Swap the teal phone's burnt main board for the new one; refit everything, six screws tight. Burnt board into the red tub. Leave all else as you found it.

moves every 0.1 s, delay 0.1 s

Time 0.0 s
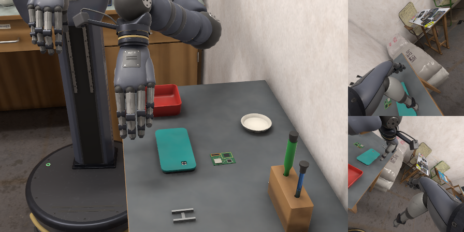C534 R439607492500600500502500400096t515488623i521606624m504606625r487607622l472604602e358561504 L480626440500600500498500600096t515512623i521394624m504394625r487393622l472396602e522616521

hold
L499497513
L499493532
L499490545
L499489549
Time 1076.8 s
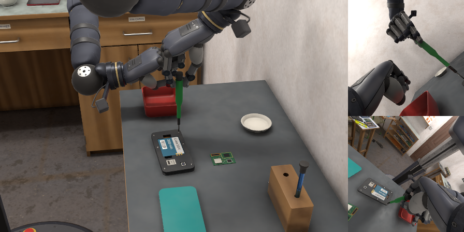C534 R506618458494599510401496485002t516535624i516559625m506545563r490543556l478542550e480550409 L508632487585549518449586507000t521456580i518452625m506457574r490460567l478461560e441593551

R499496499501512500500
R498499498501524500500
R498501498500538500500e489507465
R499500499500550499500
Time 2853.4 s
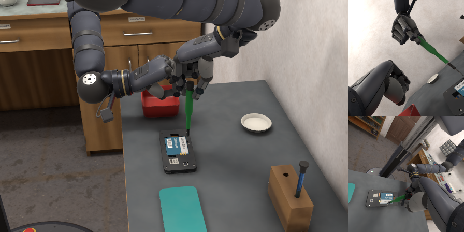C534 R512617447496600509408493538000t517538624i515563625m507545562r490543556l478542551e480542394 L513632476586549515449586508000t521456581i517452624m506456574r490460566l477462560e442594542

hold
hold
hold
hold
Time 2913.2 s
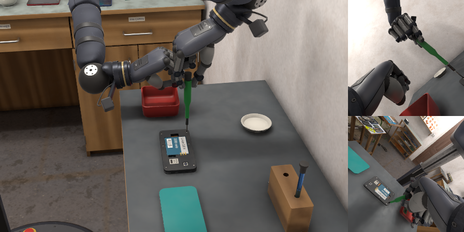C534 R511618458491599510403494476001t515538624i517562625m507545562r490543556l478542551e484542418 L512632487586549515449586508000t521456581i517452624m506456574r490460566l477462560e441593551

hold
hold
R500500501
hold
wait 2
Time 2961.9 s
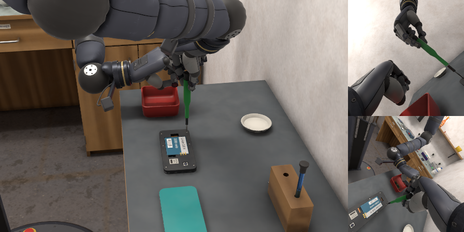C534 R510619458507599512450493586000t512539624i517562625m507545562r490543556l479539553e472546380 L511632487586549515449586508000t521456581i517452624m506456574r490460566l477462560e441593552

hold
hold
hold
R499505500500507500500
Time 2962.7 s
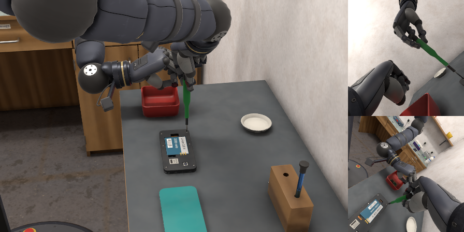C534 R510619458509599510473493596000t511539624i517562625m507545562r490543556l479539553e469544374 L511632487586549515449586508000t521456581i517452624m506456574r490460566l477462560e441593552

R500504499
hold
hold
R499504499499506501500
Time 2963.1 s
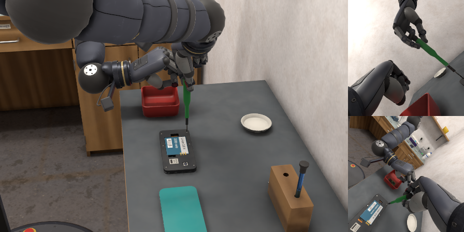C534 R510619458510599510476493597000t511539624i517562625m507545562r490543556l479539553e468544373 L512632487586549515449586508000t521456581i517452624m506456574r490460566l477462560e441593552

R498505499499513501500e498494494
R498505499499516500500e498492493
R498505499500515500500e499492494
R499504499500509500500
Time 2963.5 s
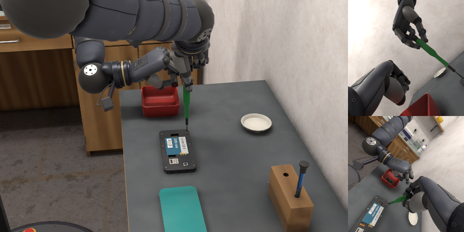C534 R509619458511599507493493600000t511539624i517562625m507545562r490543556l479539553e468541371 L511632487586549515449586508000t521456581i517452624m506456574r490460566l477462560e441593552

hold
hold
hold
R499505499500507501500
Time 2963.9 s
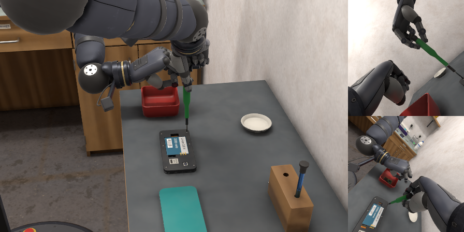C534 R509619458512599507498493600000t511539624i517562625m507545562r490543556l479539553e468539370 L512632487586549515449586508000t521456581i517452624m506456574r490460566l477462560e441593552

R499505499499513501500
R499505499499515500500
R499505500500515500500
R499505500500510501500
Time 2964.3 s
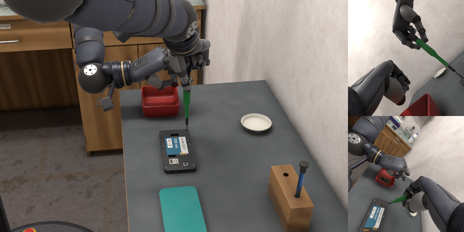C534 R509619458513599505518493598000t511539624i517562625m507545562r490543556l479539553e469535370 L511632487586549515449586508000t521456581i517452624m506456574r490460566l477462560e441593552

hold
hold
hold
R500503499
R501502499
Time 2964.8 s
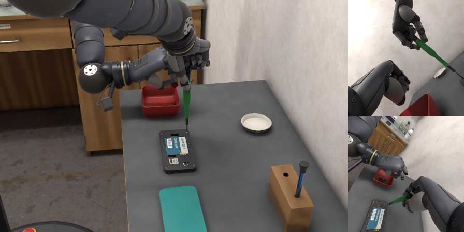C534 R509619458512599504521493598000t511539624i517562625m507545562r490543556l479539553e469534370 L511632487586549515449586508000t521456581i517452624m506456574r490460566l477462560e441593552

R502501499
R502499499
R501498499
R500496499e501495500
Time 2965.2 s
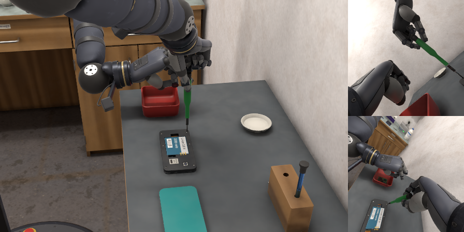C534 R510618457512599504521494598000t513538624i517562625m507545562r490543556l479539553e469534370 L512632487586549515449586508000t521456581i517452624m506456574r490460566l477462560e441593552

R500496500
hold
hold
hold
hold
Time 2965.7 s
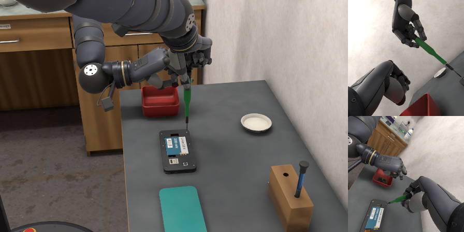C534 R510617457512599504521494598000t514538624i517562625m507545562r490543556l479539553e469533370 L512632487586549515449586508000t521456581i517452624m506456574r490460566l477462560e441593552

R500501500
hold
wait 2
R500501500
hold
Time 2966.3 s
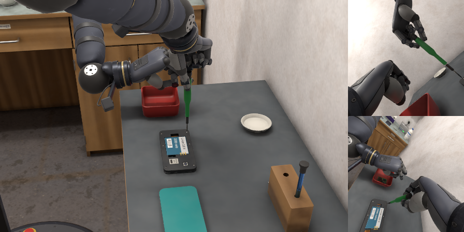C534 R510618458512599504521494598000t514538624i517562625m507545562r490543556l479539553e469533370 L512632487586549515449586508000t521456581i517452624m506456574r490460566l477462560e441593552

R500501500
hold
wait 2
R499500500
hold
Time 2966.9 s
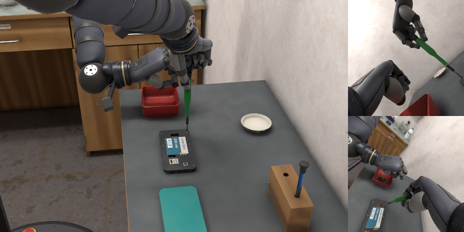C534 R510618458512599504521494598000t514538624i517562625m507545562r490543556l479539553e469533370 L512632487586549515449586508000t521456581i517452624m506456574r490460566l477462560e441593552

hold
hold
hold
hold
hold
hold
hold
R500500500
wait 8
R500501500
R500502500
hold
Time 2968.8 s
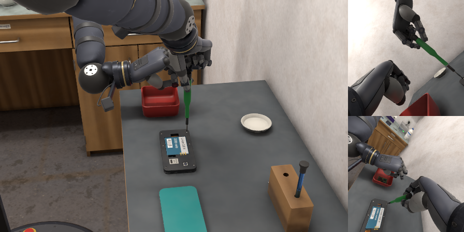C534 R510618458512599504521493598000t514538624i517562625m507545562r490543556l479539553e469533370 L512632487586549515449586508000t521456581i517452624m506456574r490460566l477462560e441593552

hold
R500500499
R500498499
hold
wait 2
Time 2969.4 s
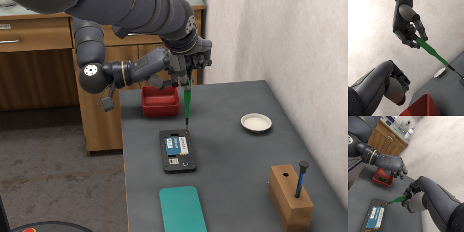C534 R510618457512599504521494598000t514538624i517562625m507545562r490543556l479539553e469533370 L512632487586549515449586508000t521456581i517452624m506456574r490460566l477462560e441593552

hold
R500500501
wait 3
R499501500
R499503500
hold
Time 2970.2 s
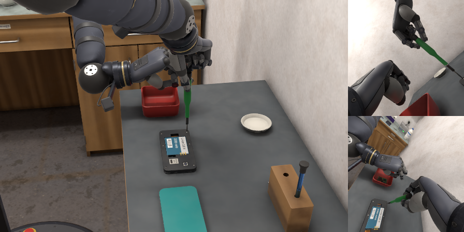C534 R510618458512599504521493598000t514538624i517562625m507545562r490543556l479539553e469534370 L512632487586549515449586508000t521456581i517452624m506456574r490460566l477462560e441593552

hold
R500500499
R500498499 L500500500
hold
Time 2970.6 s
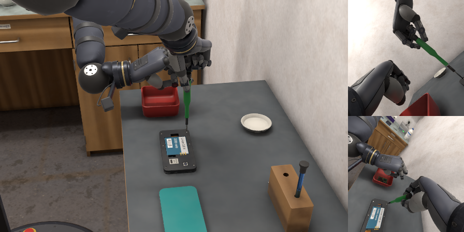C534 R510618457512599504521494598000t514538624i517562625m507545562r490543556l479539553e469534370 L512632487586549515449586508000t521456581i517452624m506456574r490460566l477462560e441593552

hold
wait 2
R500501501
R500502501
R500502500
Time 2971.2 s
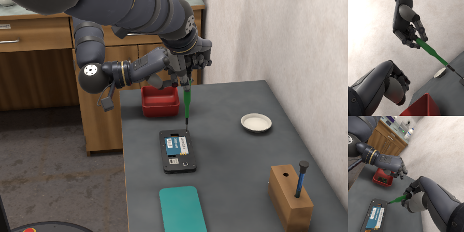C534 R510618458512599504521493598000t514538624i517562625m507545562r490543556l479539553e469534370 L512632487586549515449586508000t521456581i517452624m506456574r490460566l477462560e441593552

hold
hold
R500499500
R500498500
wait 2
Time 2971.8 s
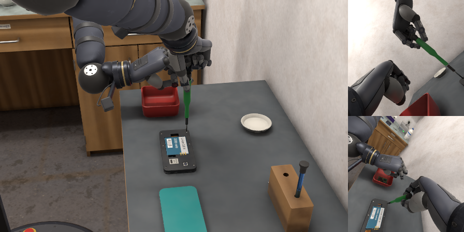C534 R510618457512599504521494598000t514538624i517562625m507545562r490543556l479539553e469534370 L512632487586549515449586508000t521456581i517452624m506456574r490460566l477462560e441593552

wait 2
R500501500
R500502500
R500502500
hold
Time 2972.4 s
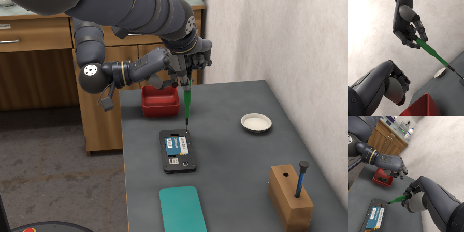C534 R510618457512599504521493598000t514538624i517562625m507545562r490543556l479539553e469534370 L512632487586549515449586508000t521456581i517452624m506456574r490460566l477462560e441593552

hold
R500499500
R500498500
hold
hold
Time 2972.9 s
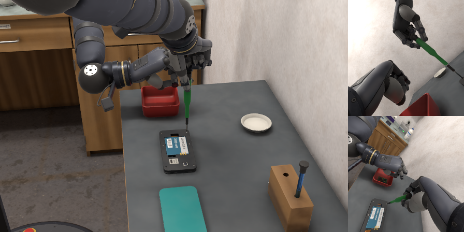C534 R510618457512599504521494598000t514538624i517562625m507545562r490543556l479539553e469534370 L512632487586549515449586508000t521456581i517452624m506456574r490460566l477462560e441593552

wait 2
R500501500
R500502500
R499502500
hold
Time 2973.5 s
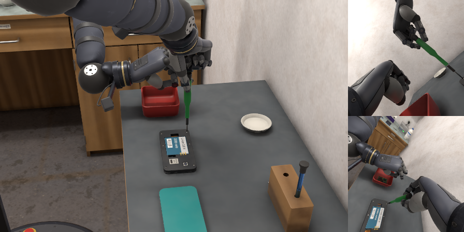C534 R510618458512599504521493598000t514538624i517562625m507545562r490543556l479539553e469534370 L512632487586549515449586508000t521456581i517452624m506456574r490460566l477462560e441593552

hold
hold
R500499500
R500498500
hold
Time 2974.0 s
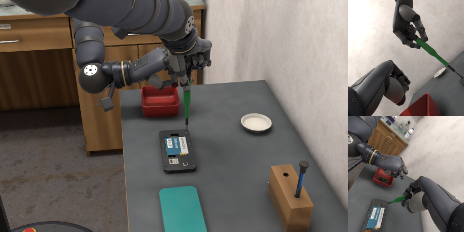C534 R510618457512599504521494598000t514538624i517562625m507545562r490543556l479539553e469534370 L512632487586549515449586508000t521456581i517452624m506456574r490460566l477462560e441593552

hold
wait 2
R500501500
R500502500
R500502500
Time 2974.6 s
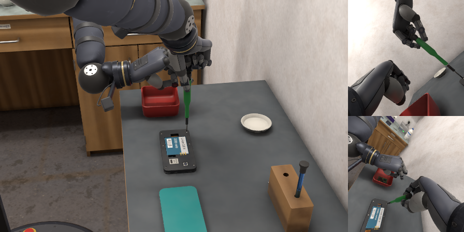C534 R510618457512599504521494598000t514538624i517562625m507545562r490543556l479539553e469534370 L512632487586549515449586508000t521456581i517452624m506456574r490460566l477462560e441593552

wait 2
R499502500
R499504500
R499505500
R499506500500501501500
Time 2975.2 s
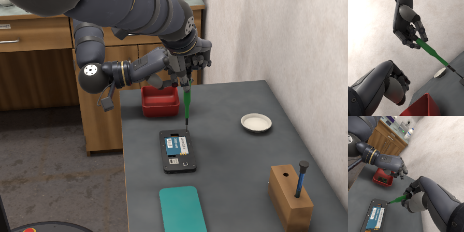C534 R510619458512599504521493598000t514538624i517562625m507545562r490543556l479539553e469534370 L512632487586549515449586508000t521456581i517452624m506456574r490460566l477462560e441593552

R498506500500506501500
R498506499499512501500
R499506499499515501500
R500505499500515500500
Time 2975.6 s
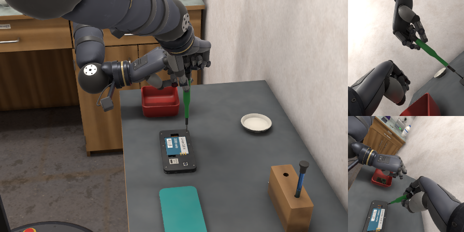C534 R509619458512599503529493595000t513539624i517562625m507545562r490543556l479539553e468536369 L511632487586549515449586508000t521456581i517452624m506456574r490460566l477462560e441593552

R500505498500510500500
R500505498
hold
hold
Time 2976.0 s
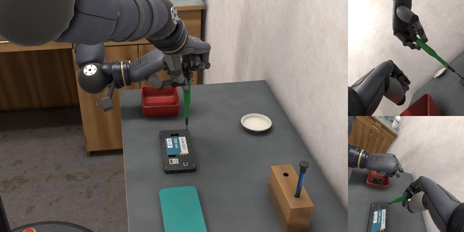C534 R509619458513599502542493590000t512539624i517562625m507545562r490543556l479539553e465542367 L511632487586549515449586508000t521456581i517452624m506456574r490460566l477462560e441593552

R499505499499506501500
R499505498499512501500
R499505498500516501500
R500505498500515500500
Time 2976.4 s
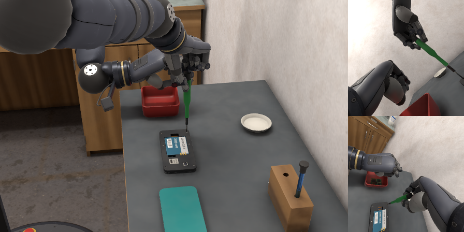C534 R509619458513599500552493585000t513539624i517562625m507545562r490543556l479539553e462547367 L511632487586549515449586508000t521456581i517452624m506456574r490460566l477462560e441593552

R500505499499510500500
hold
hold
hold
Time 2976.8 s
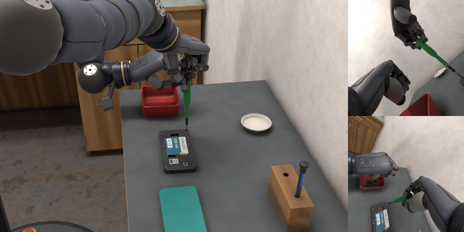C534 R509619458513599499561493579000t513539624i517562625m507545562r490543556l479539553e460550367 L511632487586549515449586508000t521456581i517452624m506456574r490460566l477462560e441593552

R500505499500506501500
R500505499500513501500e496512504
R500505500500516500500e496514506
R500505500499515500500e496515506
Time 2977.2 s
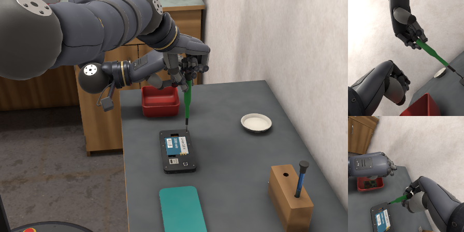C534 R510619458512599498568493573000t512539624i517562625m507545562r490543556l479539553e460552368 L511632487586549515449586508000t521456581i517452624m506456574r490460566l477462560e441593552

R500505499499509501500
hold
hold
R499505499500507500500
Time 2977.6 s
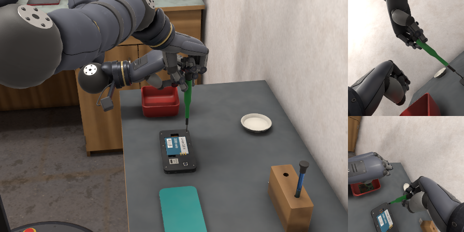C534 R510619458512599496577493563000t512539624i517562625m507545562r490543556l479539553e459556370 L511632487586549515449586508000t521456581i517452624m506456574r490460566l477462560e441593552

R499505500500513500500
R499505500499516501500
R500505500499515501500
R500505499500510501500
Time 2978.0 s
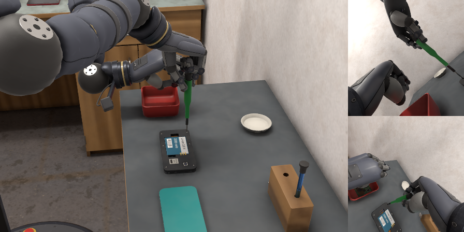C534 R509619458511599494587493549000t511539624i517562625m507545562r490543556l479539553e458561373 L511632487586549515449586508000t521456581i517452624m506456574r490460566l477462560e441593552

hold
hold
R499505499
R499505499499501500500
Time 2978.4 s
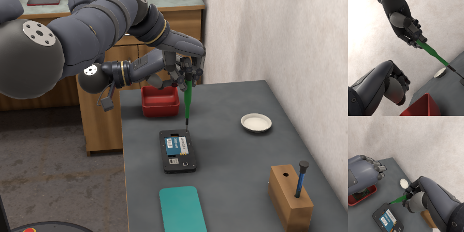C534 R509619458511599494590493544000t511539624i517562625m507545562r490543556l479539553e458562373 L511632487586549515449586508000t521456581i517452624m506456574r490460566l477462560e441593552

R500505500499506501500
R500505500499512501500
R500505500500515501500
R499505499500515501500e501509512
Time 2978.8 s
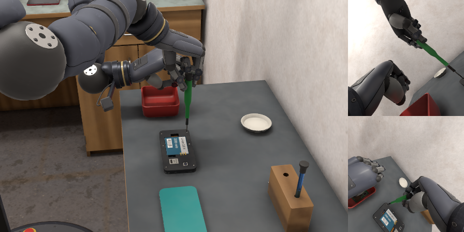C534 R510619458510599493593493536000t511539623i517562625m507545562r490543556l479539553e458564376 L511632487586549515449586508000t521456581i517452624m506456574r490460566l477462560e441593552

R500505499499510501500
hold
hold
hold
